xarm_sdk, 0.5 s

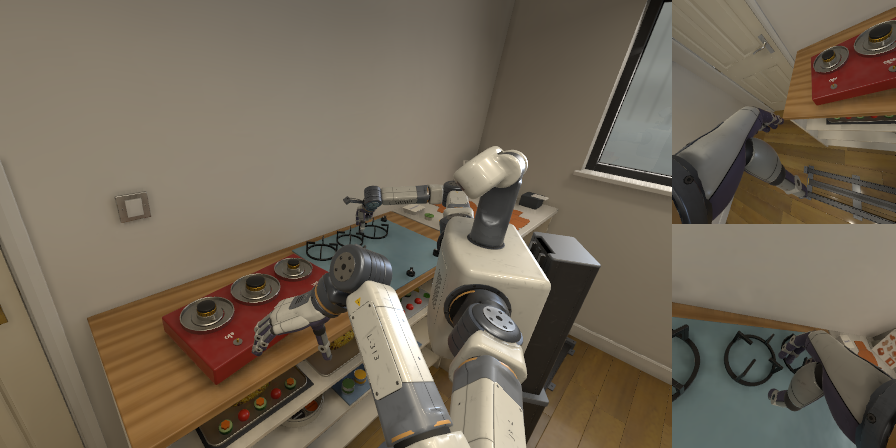R 409 -623 116, 1 -7 -100, 31 -95 7, 51, tips 15 14 124, 24 80 125, 6 79 125, -10 40 66, -21 39 59. L 399 301 291, 0 0 -100, -100 0 0, 96, tips 15 12 123, 21 -106 124, 4 -106 125, -13 -107 122, -28 -104 102. Base. Camera 255 729 754, 18 -89 -42, -97 -22 6
right.set_servo_cartesian([408.6, -623.3, 116.2, 176.1, 0.6, 18.0])
right.set_gripper_position(447)
right.move_thumb(14.8, 13.9, 124.4)
right.move_index(24.1, 79.6, 125.2)
right.move_middle(6.4, 79.2, 125.1)
right.move_ring(-10.0, 40.3, 65.7)
right.move_little(-21.4, 38.8, 59.4)
left.set_servo_cartesian([399.3, 300.8, 291.3, -180.0, -0.1, -89.9])
left.set_gripper_position(850)
left.move_thumb(15.1, 12.0, 123.1)
left.move_index(21.1, -105.7, 124.2)
left.move_middle(4.0, -106.2, 125.3)
left.move_ring(-12.5, -106.9, 121.5)
left.move_little(-28.1, -104.4, 102.2)
base.move(0.0, 0.0, 0.0)

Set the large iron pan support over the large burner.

right.set_servo_cartesian([352.3, -735.6, 106.4, 174.4, 0.0, 13.5])
right.set_gripper_position(450)
right.move_thumb(14.6, 13.9, 124.4)
right.move_index(24.1, 80.3, 125.2)
right.move_middle(6.5, 79.4, 125.2)
right.move_ring(-10.0, 40.2, 65.3)
right.move_little(-20.9, 38.9, 58.9)
left.set_servo_cartesian([399.5, 300.6, 291.4, -180.0, 0.0, -89.9])
base.move(0.1, 0.1, 0.0)
